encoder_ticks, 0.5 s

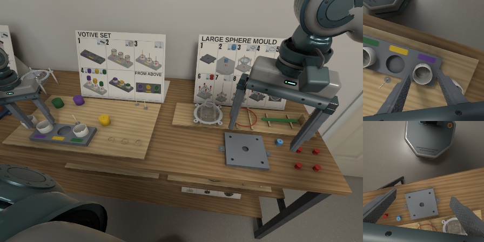R joints 105 18 -81 116 -71 96 -79, 442 -3 1097, 0 0 -100, 0 100 0, 128. L joints 26 119 -60 104 -68 56 -149, 278 729 928, 0 0 -100, -72 70 0, 63. Torso joints 681. Base. Camera 125 41 1407, 61 32 -72, 47 -88 0
3247,2251,1131,3372,1246,3138,1147,128,2340,3402,1362,3226,1279,2684,357,63,681,0,0,2048

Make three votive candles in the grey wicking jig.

3247,2250,1131,3371,1246,3138,1146,128,2348,3372,1368,3036,1348,2769,307,63,681,0,0,2048
